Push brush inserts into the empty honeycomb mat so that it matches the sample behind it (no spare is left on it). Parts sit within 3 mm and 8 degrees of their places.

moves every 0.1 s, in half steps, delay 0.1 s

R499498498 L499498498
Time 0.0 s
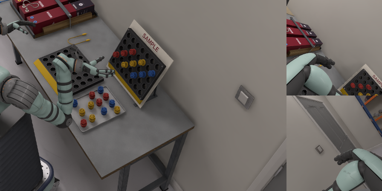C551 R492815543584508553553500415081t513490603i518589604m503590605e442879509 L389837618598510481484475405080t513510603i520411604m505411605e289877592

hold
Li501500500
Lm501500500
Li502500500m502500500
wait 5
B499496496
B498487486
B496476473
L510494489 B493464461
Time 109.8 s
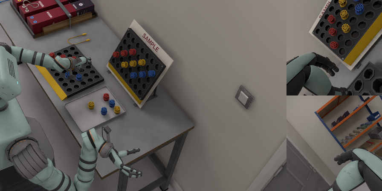C551 R528815421599508507507500400081t513490603i518589604m503590605e467879414 L462897611529588537426545450037t513486604i520436605m505436605e359849584

L558500413503516493500e540536481
L561498413496516498500e547526484
L560498416492514503500e555518486
L560496416488514508500e563508491
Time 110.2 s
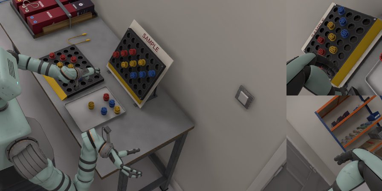C551 R528815421599508507507500400081t513490603i518589604m503590605e467879414 L476897593536587534423548458037t513486604i520436605m505436605e368857580

L559496415484514512500e570500491
L560496416483516518500e577492491
L563496417481516522500e586486485
L561500418480514525500e590482481
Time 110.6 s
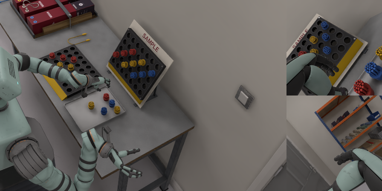C551 R528815421599508507507500400081t513490603i518589604m503590605e467879414 L489897574529594520414534463037t513486604i520436605m505436605e383857578

L559500422482512528500
L551502432484512527500
L542504443486510523500
L528506458489506516500
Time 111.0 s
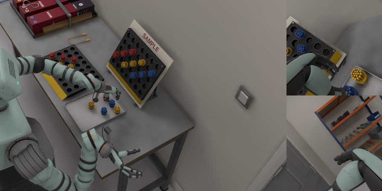C551 R528815421599508507507500400081t513490603i518589604m503590605e467879414 L502899558510599506406512468037t513486604i520436605m505436605e402853572

L515508476495504510500
L505506490
L499500498498502501500
hold
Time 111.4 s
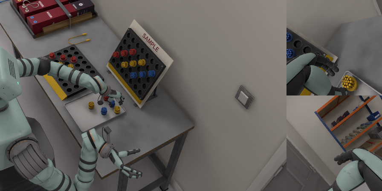C551 R528815420599508507507500400081t513490603i518589604m503590605e467879414 L505901553503600502405504470037t513486604i520436605m505436605e410852568

L498496501500500500500
hold
L502504503
L509514506
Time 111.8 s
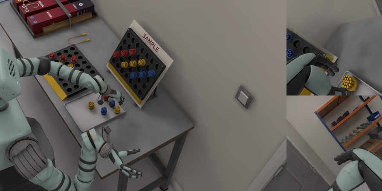C551 R528815421599508507507500400081t513490603i518589604m503590605e467879414 L505901553503600501405503470037t513486604i520436605m505436605e410852568

L512528507500498500500
L510540508
L506542506
L501536502t500498500i500501500m500501500
